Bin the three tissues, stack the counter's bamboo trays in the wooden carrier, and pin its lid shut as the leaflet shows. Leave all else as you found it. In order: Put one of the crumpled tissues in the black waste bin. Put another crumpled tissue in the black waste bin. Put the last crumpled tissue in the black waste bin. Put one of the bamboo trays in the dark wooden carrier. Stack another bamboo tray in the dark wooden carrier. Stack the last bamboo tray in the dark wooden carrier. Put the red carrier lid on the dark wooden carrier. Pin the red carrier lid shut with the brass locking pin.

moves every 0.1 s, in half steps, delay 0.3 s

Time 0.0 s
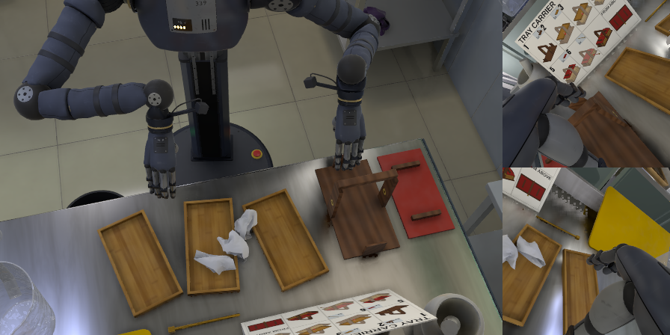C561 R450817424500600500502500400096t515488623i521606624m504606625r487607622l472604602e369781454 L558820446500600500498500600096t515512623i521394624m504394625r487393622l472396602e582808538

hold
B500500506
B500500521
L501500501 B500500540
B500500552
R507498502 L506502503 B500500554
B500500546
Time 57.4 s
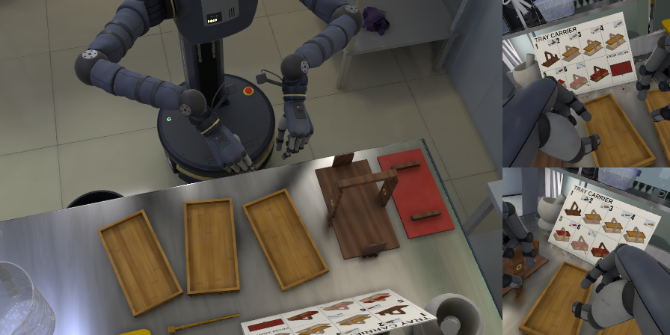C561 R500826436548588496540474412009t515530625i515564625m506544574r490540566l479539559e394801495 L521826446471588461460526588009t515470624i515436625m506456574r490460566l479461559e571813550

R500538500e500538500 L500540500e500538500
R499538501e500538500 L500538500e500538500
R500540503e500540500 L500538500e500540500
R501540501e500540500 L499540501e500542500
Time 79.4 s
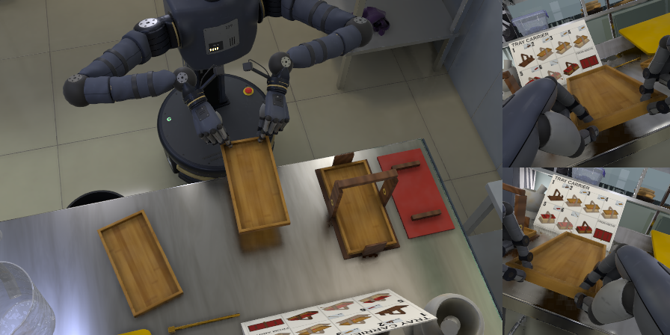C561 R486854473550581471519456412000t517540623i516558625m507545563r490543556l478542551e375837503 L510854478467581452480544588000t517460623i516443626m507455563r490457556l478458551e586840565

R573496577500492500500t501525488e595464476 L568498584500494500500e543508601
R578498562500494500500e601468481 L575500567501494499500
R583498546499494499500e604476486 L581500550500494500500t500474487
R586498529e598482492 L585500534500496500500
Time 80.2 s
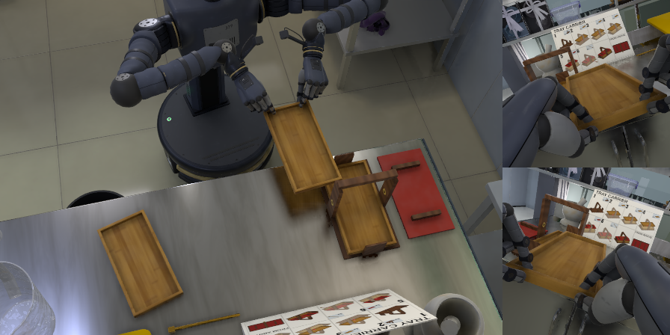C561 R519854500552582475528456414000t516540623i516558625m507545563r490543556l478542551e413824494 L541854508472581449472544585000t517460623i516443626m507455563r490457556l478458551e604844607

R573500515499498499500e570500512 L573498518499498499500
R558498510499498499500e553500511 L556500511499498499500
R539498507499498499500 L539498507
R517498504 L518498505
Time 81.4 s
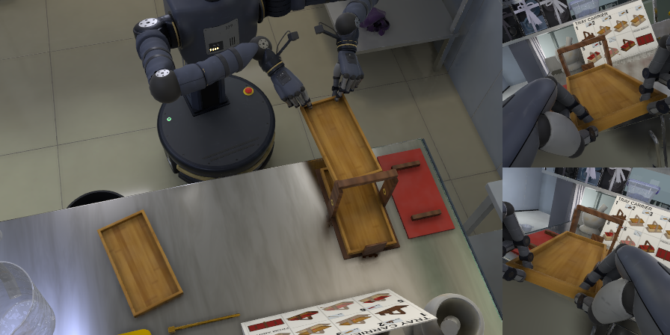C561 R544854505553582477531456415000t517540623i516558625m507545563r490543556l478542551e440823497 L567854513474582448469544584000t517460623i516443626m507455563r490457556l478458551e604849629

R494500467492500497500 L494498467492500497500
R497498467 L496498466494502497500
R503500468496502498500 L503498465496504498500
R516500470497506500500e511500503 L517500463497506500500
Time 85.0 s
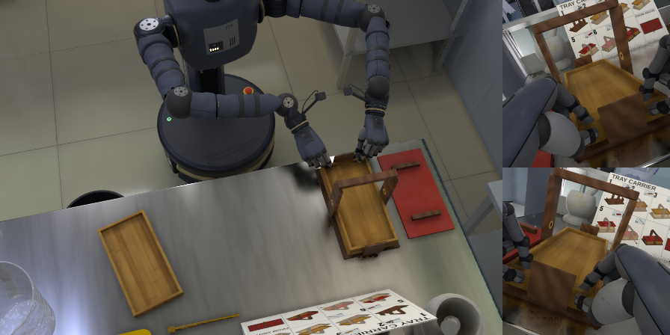C561 R560873463551581472520457412000t516539623i516557625m507545563r490543556l478542551e450839495 L584872469469582453480543588000t516462624i516445625m507455563r490457556l478458551e601853592

hold
R500500500500500500500t499513495i503482492 L500500500500500500500t499486495i504519492
Rt500499500i500499500 Lt500501500i500501500
Rt500498500i500501500 Lt500502500i500499500
Rt500497500i500502500 Lt500503500i499498500
Rt500497500i500503499 Lt499503500i499497499
Rt500495500i500505499m500500502r500499502l500499501 Lt499506500i499494499m500500502r500501502l500501501
Rt499494501i499505500m500500504r501496503l501497503 Lt499506500i499494499m500501505r500500504l501503503
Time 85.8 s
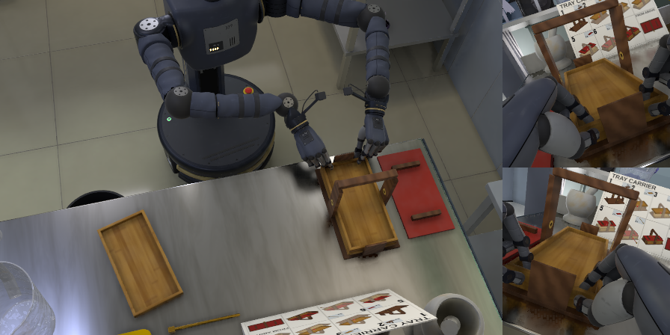C561 R560873463551581472520457412000t516537623i516559626m507545563r490543556l478542551e450839495 L584872469469583453480542588000t517464624i516442626m507455563r490457556l478458551e601853592

Ri499503501m500499504r500499505l500499504 Lt499504500m500501504r500501503l500501504
Rm500499507r500499503l500499503 Lm499501507r500502506l500501503
Rm500500505r500501505l500501504 Lt500500501l500499504
Rr500499505l501499505 Lt500500501i500500501m499500505r500500504l501501504
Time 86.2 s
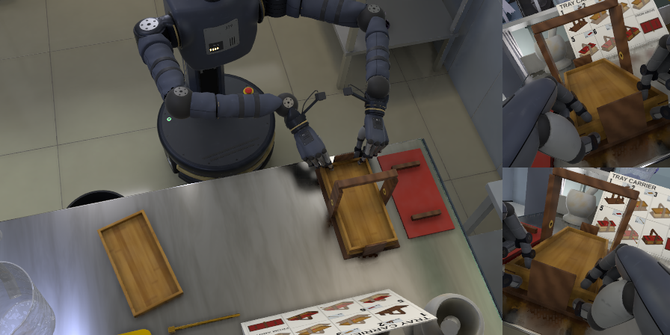C561 R560873463551581472520457412008t516532624i515564625m507545566r490541558l478540553e450840495 L584873469469583453480543588009t516470624i515437625m507456566r490458559l478460553e601853592

Rm499500502r500499505 Lm500500502r500500502l501501504
R500490500m499500502r500500502 L499490501i500501500m500500502r500500502
R499476501r500500501 L499474501
R498458504503500500500m500500502 L498454504503500500500
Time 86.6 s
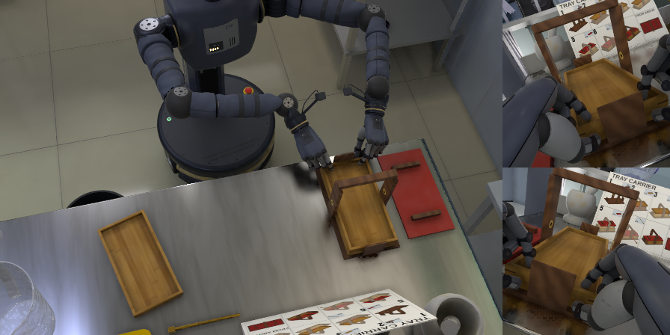C561 R560873463551581472520457412010t515530624i515564626m507544571r490541564l478540558e450840495 L584873469469583453480543588010t515471624i515435625m506457572r490459564l479460558e601853592

R497442508507500502500 L497440511510500502500m500499501r500500501
R484438509515498505500e486460505 L481438515517498506500
R466444510525492510500m500500501 L457448515524492508500
R438460497525486510500 L426468505522484507500
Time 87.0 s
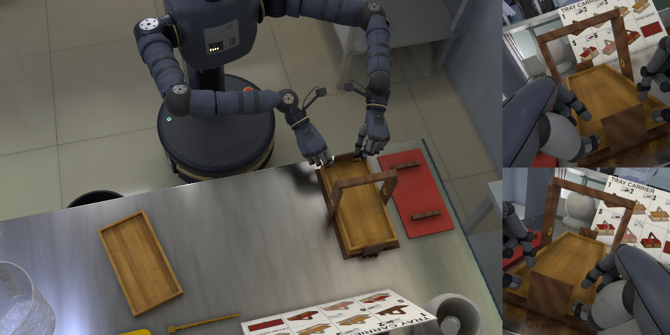C561 R560867464551582473520459411009t515530624i515564626m506544573r490540566l479539559e449837495 L583866469468583455480541589009t515471625i515436625m506457574r490460566l479461559e601851592

R412482475513478505500 L400486488514478503500
R396498457504474502500e381514473 L385498475504476502500e472462455
R392504453503474500500e379518483 L381502473500474500500e467460446
R393502454500474500500e386524490 L382500475500474500500
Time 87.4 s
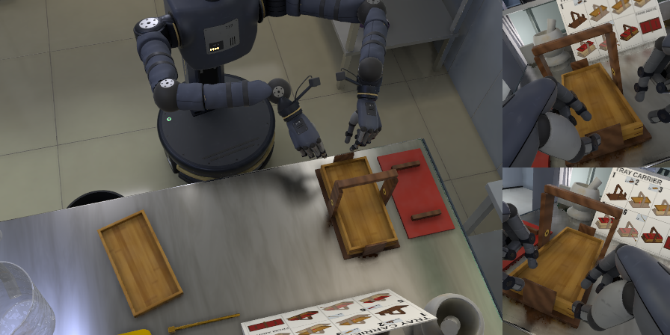C561 R553857466548587488527472408009t515530624i515564626m506544574r490540566l479539559e442831495 L575857472467587464472528592010t515471625i515435625m506456574r490460566l479461559e599842588

R394502455500472500500e395526498 L384500476500474500500
R395502453500472500500 L382502475500474500500
R395502453500474500500 L382502475500474500500
R396502454500474500500 L382500475500474500500
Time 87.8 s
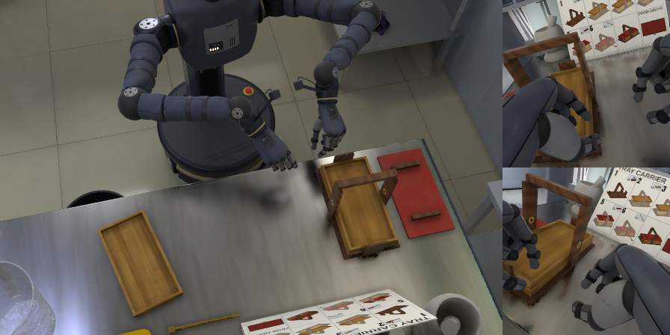C561 R530857457548588498544474414009t515530624i515564626m506544574r490540566l479539559e417835490 L550857467474588460456526586010t515471625i515435625m506456574r490460566l479461559e592834577

R396500454500474500500 L382500475499474501500e398474420
R396500454500472500500 L382502475500474500500e383474425
R396502454500472500500 L382502475500474500500e374482433
R401502457500474500500 L389502476500474500500e372492443
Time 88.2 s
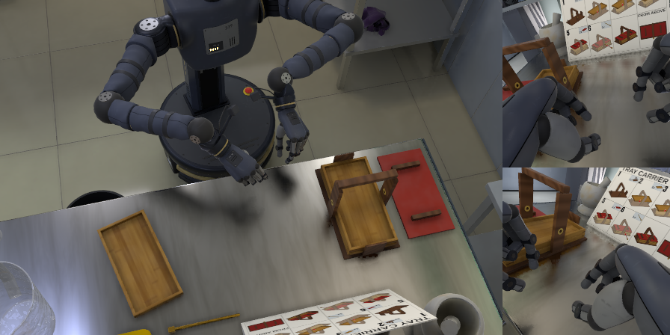C561 R505857446548587509562474426009t515530624i515564626m506544574r490540566l479539559e398842492 L522857460483588455438526574010t515471625i515435625m506456574r490460566l479461559e576829559

R411502462499476501500 L399500478500476500500e376498456
R429500470499480501500 L417500483500482500500e394502470
R451500479501486501500 L441500489500488500500
R474500489501492501500 L468500494499492499500
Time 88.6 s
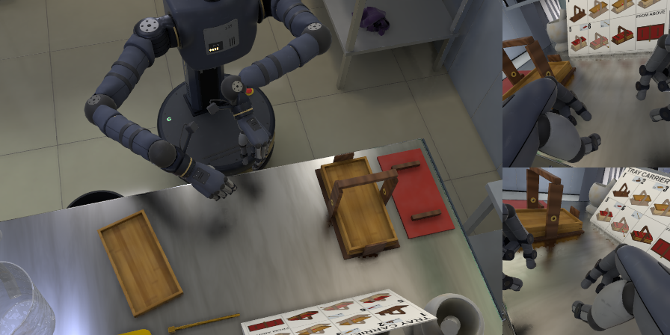C561 R483858436546587518575474439009t515530624i515564626m506544574r490540566l479539559e389848494 L498858454492588453425526561010t515471625i515435625m506456574r490460566l479461559e550825544

R490500495
L500500500
hold
hold
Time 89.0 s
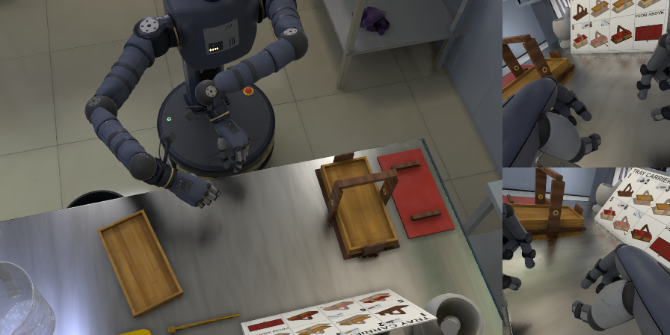C561 R473858432544587522580474446009t515530624i515564626m506544574r490540566l479539559e390849494 L487858452496588452420526554010t515471625i515435625m506456574r490460566l479461559e532826540

hold
hold
R503500500
hold
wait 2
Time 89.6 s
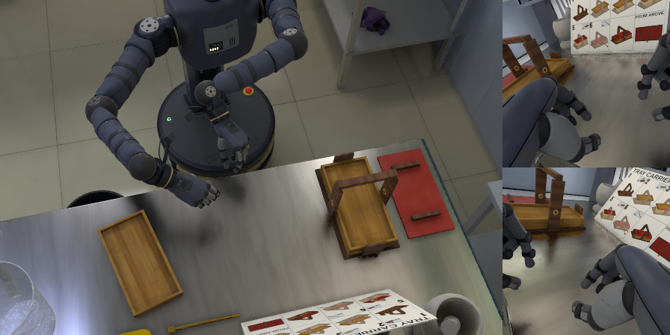C561 R473858432543587522580474446009t515530624i515564626m506544574r490540566l479539559e390849494 L487858452496588452420526554010t515471625i515435625m506456574r490460566l479461559e532826540

R500500500 B502500497
B507500486
B513500471
R496504496 L496502496 B520499456
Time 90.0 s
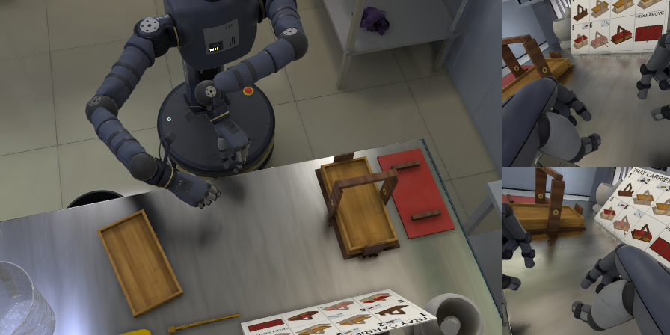C561 R473858432543587522580474446009t515530624i515564626m506544574r490540566l479539559e390849494 L487858452496588452420526554010t515471625i515435625m506456574r490460566l479461559e532826540

R494502497 B526499444
L496500498 B531498435
R497500500 L497500500 B533498429
B534498428
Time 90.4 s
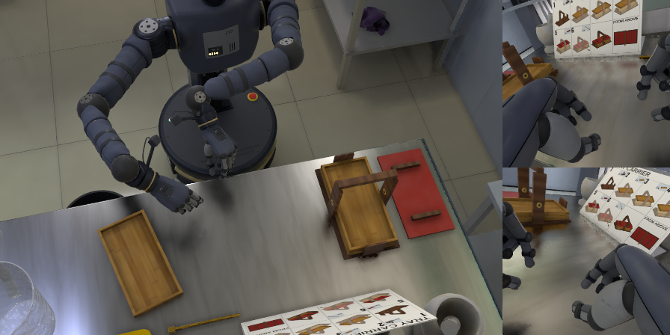C561 R458858426545587518574474438009t515530624i515564626m506544574r490540566l479539559e383849495 L473858444491588452426526562010t515471625i515435625m506456574r490460566l479461559e528826530

B534498430
B532498433
B527498442
L501498501 B522499454
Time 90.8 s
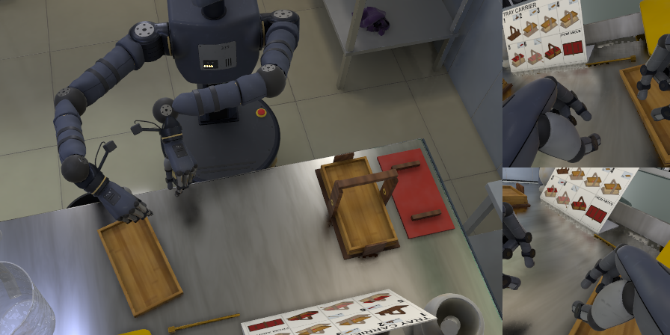C561 R424858418548587508560474424009t515530624i515564626m506544574r490540566l479539559e366850501 L443858433482588455440526576010t515471625i515435625m506456574r490460566l479461559e514826505

R504496504 B516499468
R507498502 L507498502 B508499482
R506498500
R506498500499500501500 L504496502
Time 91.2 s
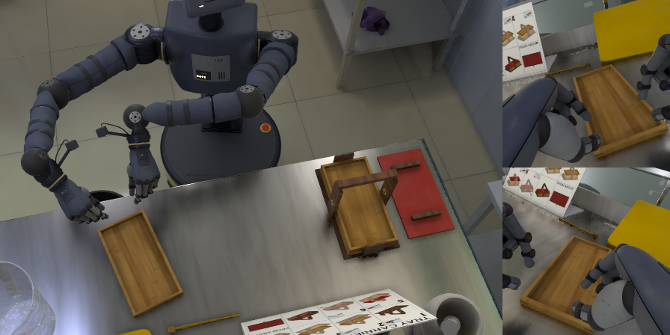C561 R396858416549587500546474415009t515530624i515564626m506544574r490540566l479539559e352850509 L417858428475588459454526585010t515471625i515435625m506456574r490460566l479461559e499826487

L503498500
hold
hold
hold
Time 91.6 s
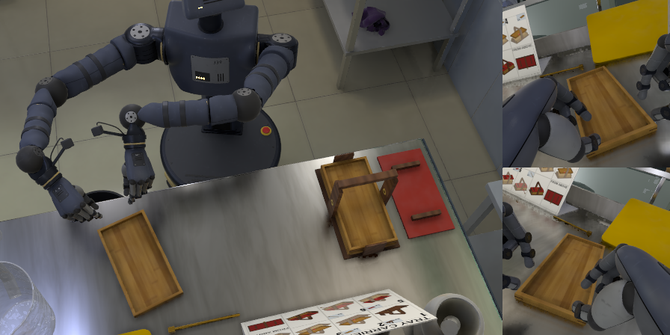C561 R394858416548587499545474414009t515530624i515564626m506544574r490540566l479539559e350850510 L415858428474588459455526585010t515471625i515435625m506456574r490460566l479461559e496826484

L501498501
hold
hold
R501512499 L501512499 B500500500
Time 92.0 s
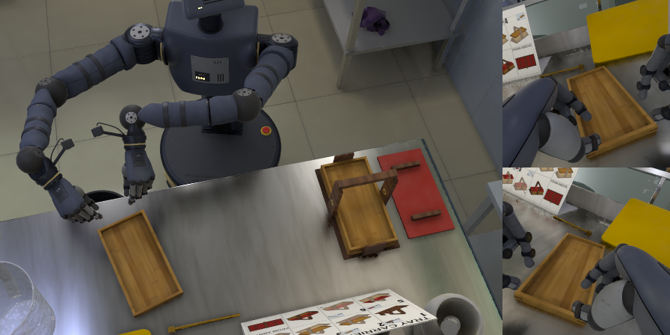C561 R394858416548587499545474414009t515530624i515564626m506544574r490540566l479539559e350850510 L415858428474588459455526585010t515471625i515435625m506456574r490460566l479461559e496826484

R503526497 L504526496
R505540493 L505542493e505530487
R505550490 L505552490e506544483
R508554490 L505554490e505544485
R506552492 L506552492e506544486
